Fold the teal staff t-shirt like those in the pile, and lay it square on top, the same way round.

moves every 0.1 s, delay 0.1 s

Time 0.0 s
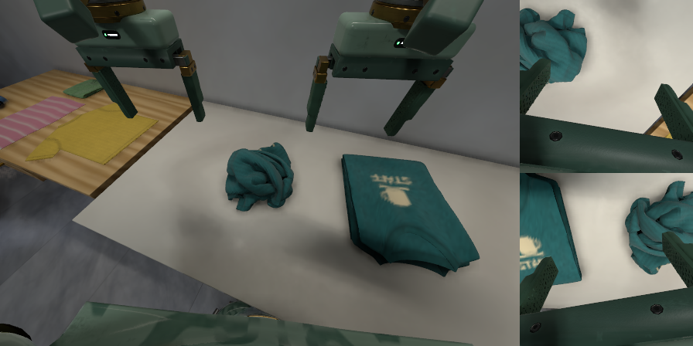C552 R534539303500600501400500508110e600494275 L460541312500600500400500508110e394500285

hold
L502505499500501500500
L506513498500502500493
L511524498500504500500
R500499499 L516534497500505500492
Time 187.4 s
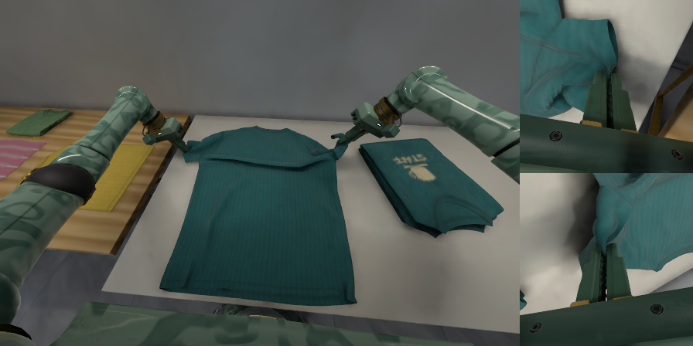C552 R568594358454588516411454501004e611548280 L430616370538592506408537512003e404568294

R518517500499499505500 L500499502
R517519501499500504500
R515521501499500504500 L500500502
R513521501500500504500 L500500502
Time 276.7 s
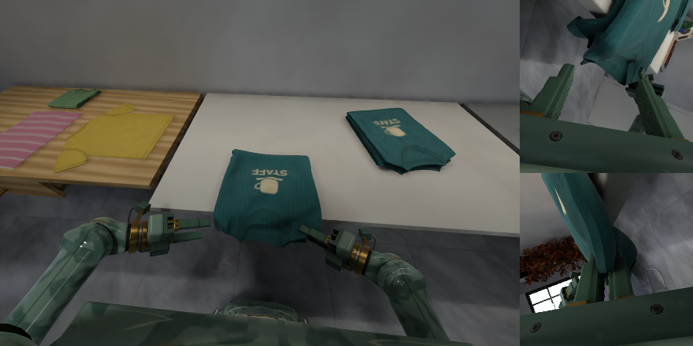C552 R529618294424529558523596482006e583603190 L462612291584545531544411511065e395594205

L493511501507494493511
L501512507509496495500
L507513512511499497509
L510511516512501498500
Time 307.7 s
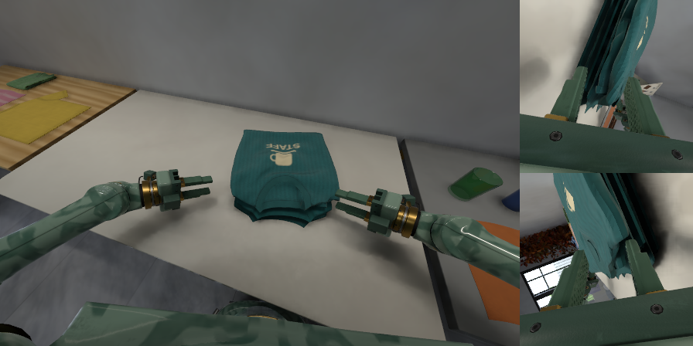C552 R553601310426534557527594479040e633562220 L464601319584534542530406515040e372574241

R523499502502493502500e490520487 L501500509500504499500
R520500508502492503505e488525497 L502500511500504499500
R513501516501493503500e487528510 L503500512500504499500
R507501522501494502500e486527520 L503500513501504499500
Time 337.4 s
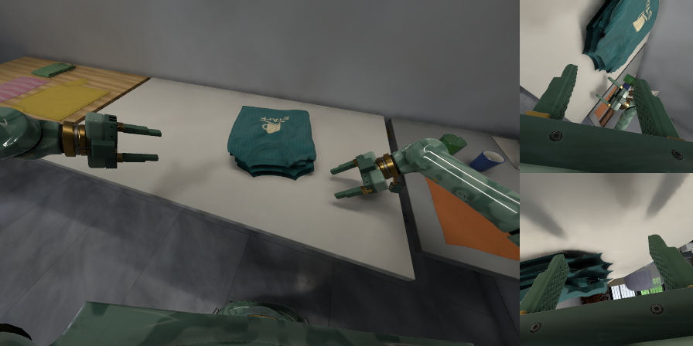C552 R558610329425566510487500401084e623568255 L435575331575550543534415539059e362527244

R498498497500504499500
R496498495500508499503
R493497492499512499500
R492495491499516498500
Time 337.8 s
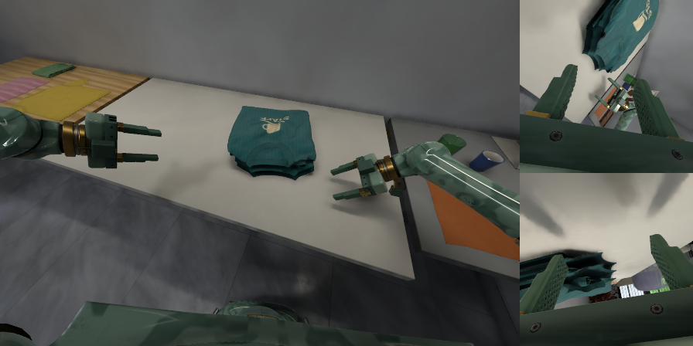C552 R557610327427567516479500402087e624567253 L435575331575550543534415539059e362527245

R490495491499517497500
R489495491500517498500
R488496492500517498500
R487497493499518498503
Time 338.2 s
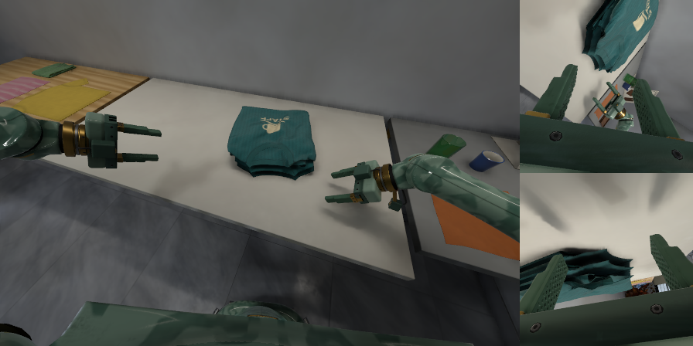C552 R553608324436569533455500411087e628564247 L435575331575550543534415539059e362527245

R486498495499518498500
R486499496499517498500
R485499497499517498500
R484499497498518498503
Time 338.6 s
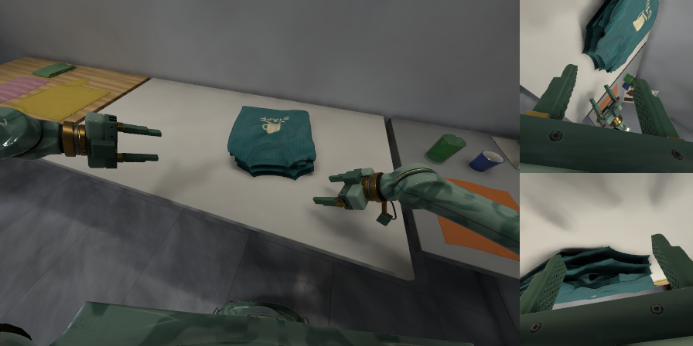C552 R546607321448571546434500425090e628565246 L435575331575550543534415539059e362527245

R482499498498518498500
R481499498498517498500
R480499498498518499500
R479499499498518499500
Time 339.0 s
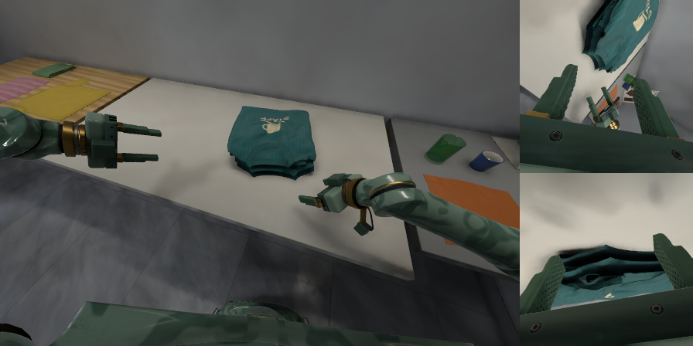C552 R539607320463574556416500445093e622573251 L435575331575550543535415539059e363527245

R478500499498518498500
R478499500498517498504
R477500501499517498500
R476501503499517499500
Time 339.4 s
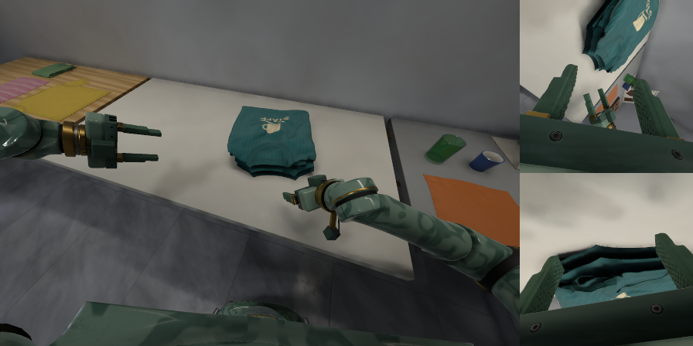C552 R529607320480576561405499469097e608584261 L435575331575550543535415539059e363527245

R475504505498518499500
R474506508498518499503
R473508511499517499500e449514512
R475510513499516499500e455509510
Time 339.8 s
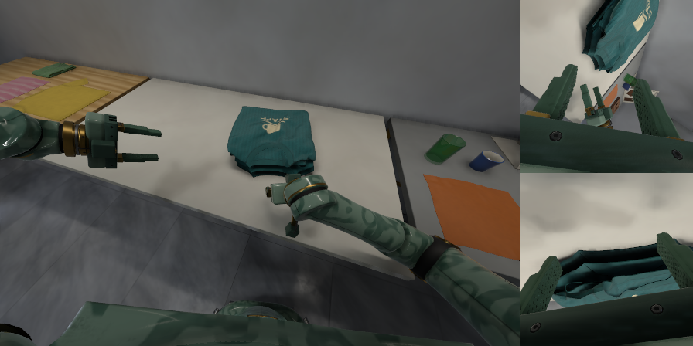C552 R518609323497578562400500495100e586593268 L435575331575550543535415539059e363527245

R482512515500511500500
R489512515500506500500
R496507510
hold
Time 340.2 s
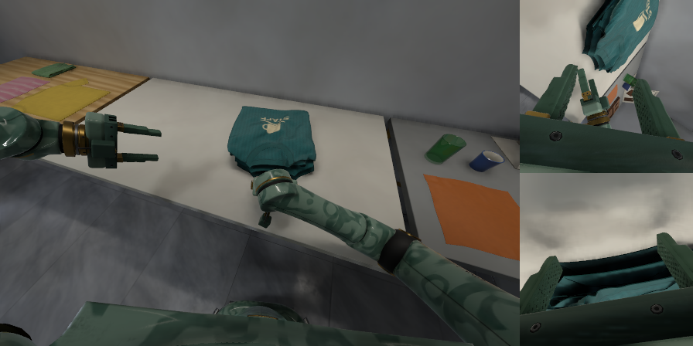C552 R511614330507579561401500510100e572595272 L435575331575550543534415539059e363527245

hold
hold
R500501504
R501501508
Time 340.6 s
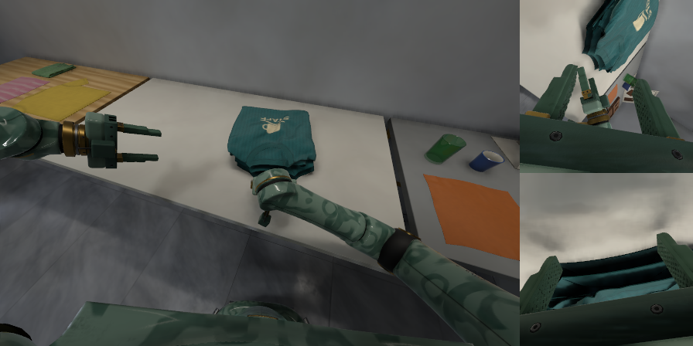C552 R511614330506579561400500510100e572594272 L435575331575550543534415539059e363527245

R501500510
R502500510
R501499510
R501499510
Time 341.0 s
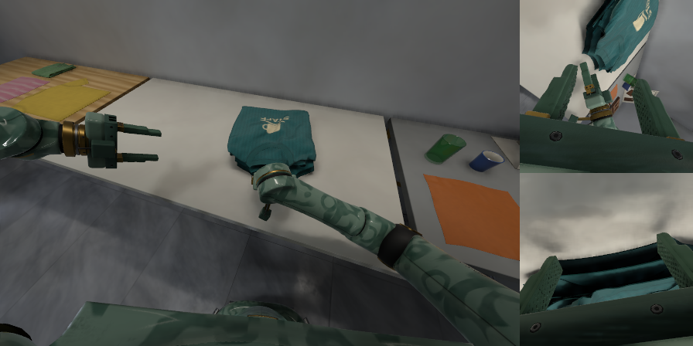C552 R511615335506579561400500510100e572593274 L435575331575550543534415539059e363527245

R501499509
R502500509
R501500508
R501500508
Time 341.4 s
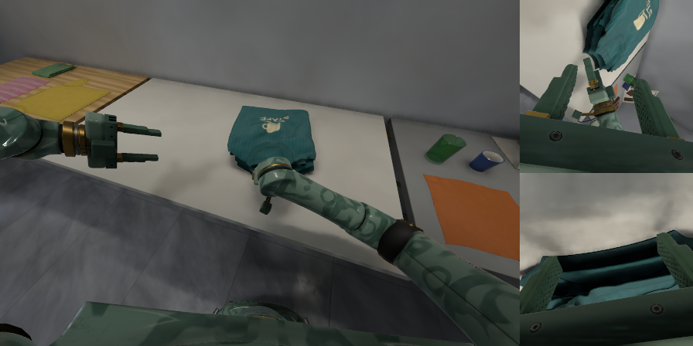C552 R512615339506579561400500510100e572591276 L435575331575550543534415539059e363527245

R501500507
R502501506
hold
hold
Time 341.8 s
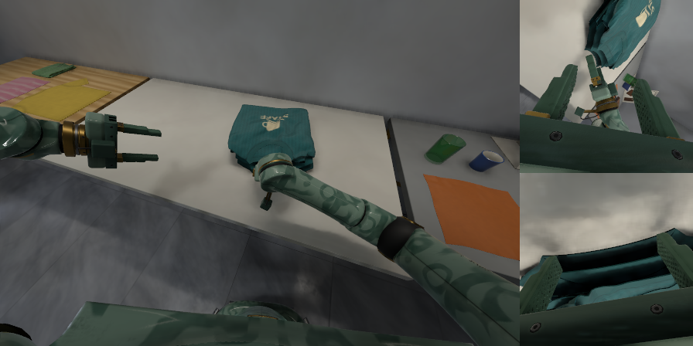C552 R512614341505579562400499509100e572590277 L435575331575550543534415539059e363527245

hold
R501501503
R501501506
R501501507e500495505
R501501506
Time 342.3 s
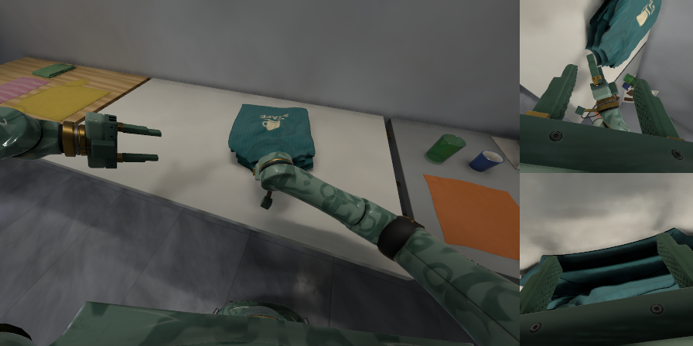C552 R512614342505578562400499509100e572589278 L435575331575550543534415539059e363527245

R501501504
R501501503
hold
hold
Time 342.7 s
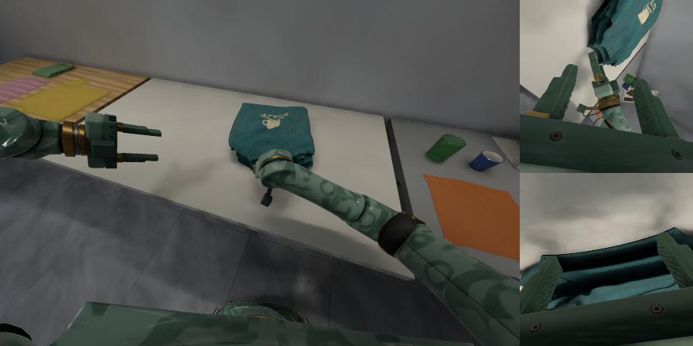C552 R512614344505579562400499509100e572588279 L435575331575550543534415539059e363527245

hold
R501497492
R501492482500499499500
R502482473500496500500
R505475468499493500500e510505492
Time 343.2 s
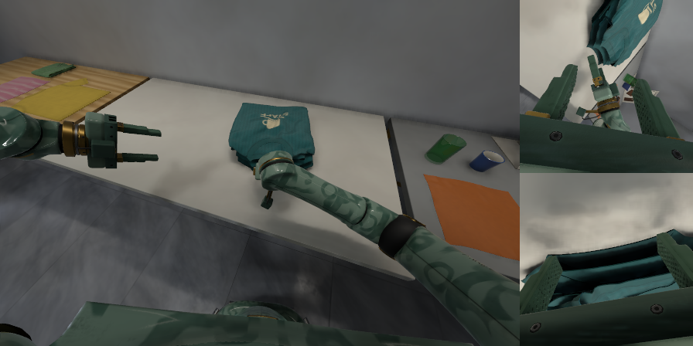C552 R512613340505579562400500509100e573589277 L435575331575550543534415539059e363527245

R515471471498492499500e518500494
R524471477498491499500
R530471482498491500500
R534472486498491500500
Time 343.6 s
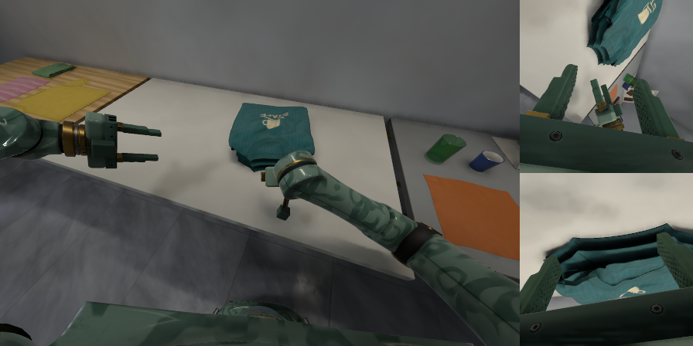C552 R518601328498579561400500497100e581590274 L435575331576550543534415539059e363527245

R536473489498490500500
R537474490499489500500
R538476491499489500500
R540478492499490500500
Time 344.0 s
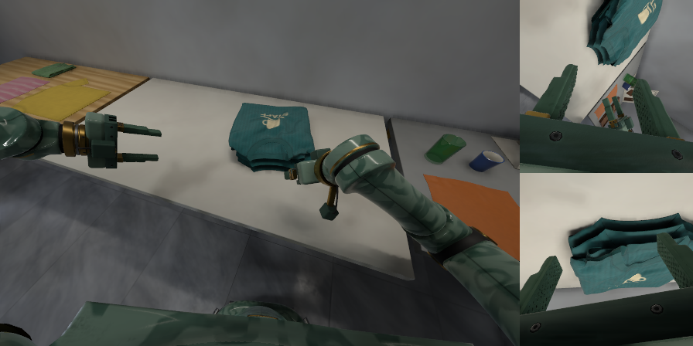C552 R533590323489580558402500482100e597584271 L435575331576550543534415539059e363527245

R541479494499490500500e538484476
R540481495500490500500e533487473
R533486496500492500500e526489476
R524491497500495500500e517492482
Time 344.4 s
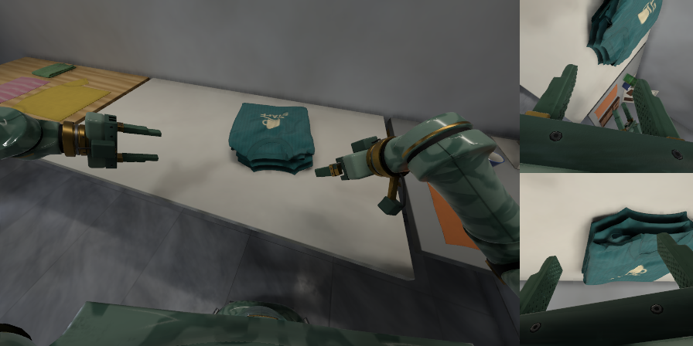C552 R550581320480581556406500467100e614577261 L435575331576550543534415539059e362527245

R513495499
R504498500500499500500
hold
hold
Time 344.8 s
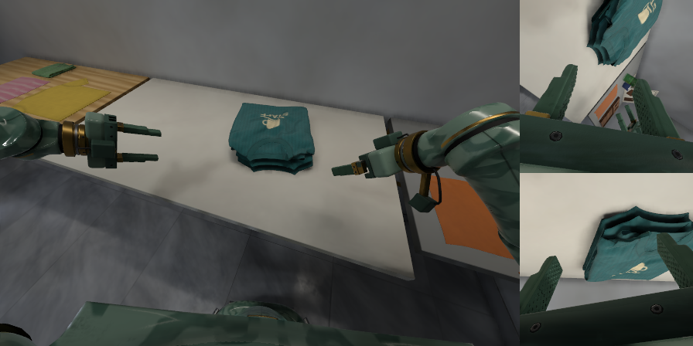C552 R557578320477581555408500462100e618575256 L435575331575550543534415539059e363527245

hold
hold
hold
hold
